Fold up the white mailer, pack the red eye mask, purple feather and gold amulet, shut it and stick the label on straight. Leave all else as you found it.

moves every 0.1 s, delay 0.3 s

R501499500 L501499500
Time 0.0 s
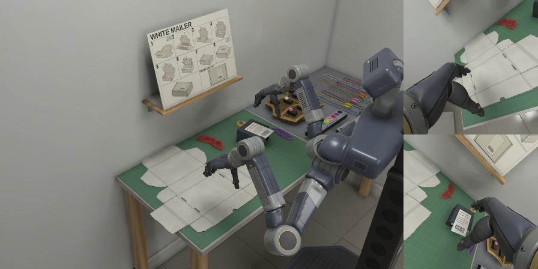C535 R568742631500600500427500569096t515488623i521606624m504606625r487607622l472604602e609741562 L517756538500600500573500432096t515512623i521394624m504394625r487393622l472396602e558755465

hold
Li501500500r500511501l500502501
R502500500 Li502500500m501500500r500542494l502524507
Li502500500m502500500r502563467l506554496
Lr503549448l507560468
Lr502521458l505536455
Ll501510466
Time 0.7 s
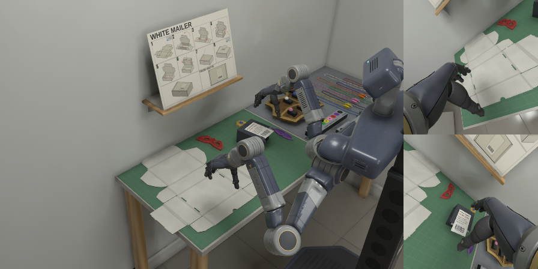C535 R568742631500600500427500569096t515488623i521606624m504606625r487607622l472604602e609741562 L517756538500600500573500432096t515512623i523395624m505394625r487425619l473413608e558755465

hold
Lr500500498l500498495
Lr500500498l500499497
Ri501500500r500489501l500498501 Lr500500498l501500498
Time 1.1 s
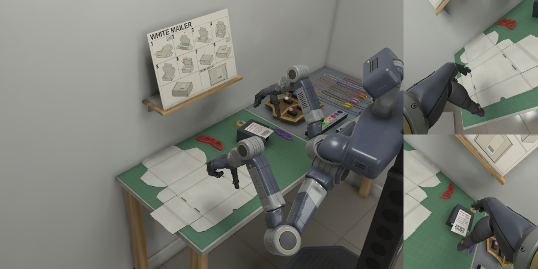C535 R568742631500600500427500569096t515488623i521606624m504606625r487607622l472604602e609741562 L517756538500600500573500432096t515512623i523394624m506394625r490461570l478462564e558755465

Ri502500500m501500500r500458494l502476507 Lr500500498
Rm502500500r502437467l506446496
Rm502500500r503451448l507440468
Ri501500500r502479458l505464455 Lr500499499
Rl501490466
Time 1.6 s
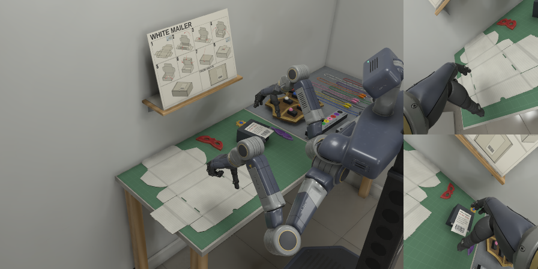C535 R568742631500600500427500569096t515488623i522605624m504606625r487588622l472596606e609741562 L517756538500600500573500432096t515512623i523394624m506394625r490461568l479461560e558755465

Rl500501485
Rt500501500i500499500m500499500r500501495 Lt500499500i500502500m500501500
R501496500t500509501i500488501m500491500l500501497 L502496500t500491501i500512501m500509500
R502490500t500511501i500485501m500488500 L502490500t500488501i501515501m500512500
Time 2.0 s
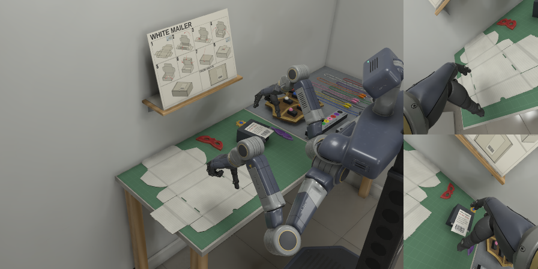C535 R568742631500600500427500569096t515488623i524605624m506606625r490539571l479538566e609741562 L517756538500600500573500432096t515512623i523394624m506394625r490460567l479461560e558755465

R502490500t500514501i500487500m500488500 L502490500t500486501i501513500m500512500
R502495500t500512500i500489500m500488500l501500500 L501494500t500489500i500512500m500512500
Rt500512500i500488500m500488500 Lt500490500i500512500m500512500
Rt500513500i500488500m500488500 Lt500489500i500512500m500512500
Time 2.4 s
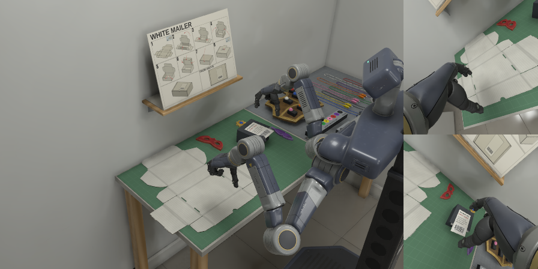C535 R568740631500600500427500569086t515496624i524594625m506598625r490540566l478539560e608740563 L517755538500600500573500431085t515504624i523406625m506402625r490460567l479461560e557754465

Rt500512500i500488500m500488500 Lt500488500i500512500m500512500
Rt500510500i500488500m500488500 Lt500489500i500512500m500512500
Rt500509500i500488500m500488500 Lt500490500i500512500m500512500
Rt500509500i500488500m500488500 L503499500t500490500i500511500m500512500
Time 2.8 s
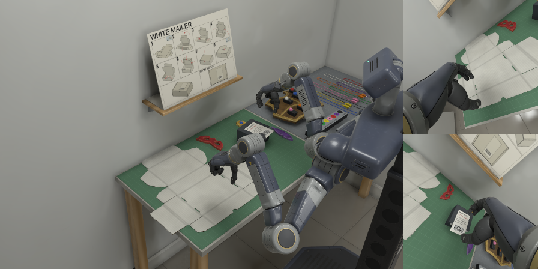C535 R568738631500600500427500569055t515511624i524579625m506583625r490540566l479539560e608739563 L517753538500600500573500432055t515490624i524422625m506417625r490460567l479461560e556753465

R502499500t500510500i500494500m500489500 Lt500490500i500505500m500511500
Rt500510500i500496500m500494500 Lt500489500i500504500m500505500
Rt500504500m500496500 Lt500496500m500504500
Rt500504500 Lt500496500
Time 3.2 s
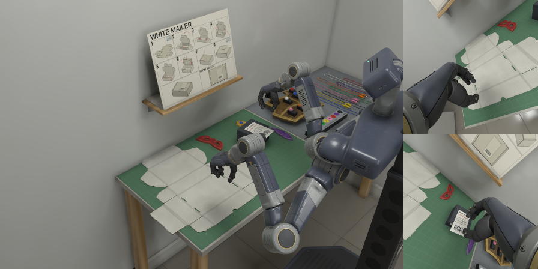C535 R568739631500600500427500569027t515524625i524564626m506567626r490540566l479539560e608739563 L517753538500600500573500432026t515476625i524437626m506433626r490460567l479461560e557753465

Rt500506498i499496499m500495498r500500499l500500499 Lt500494498i499504499m500505499r500500499l500500499
Rt500504499i500498499m500498499r500500499 Lt500498500i499500500m501501500l500499500 B497505499
Rt499500500i500501500m500501500r500500501l500499500 Li500499500 B491512497
Rt500498501r500500501l500500501 Lm500498500 B485520494
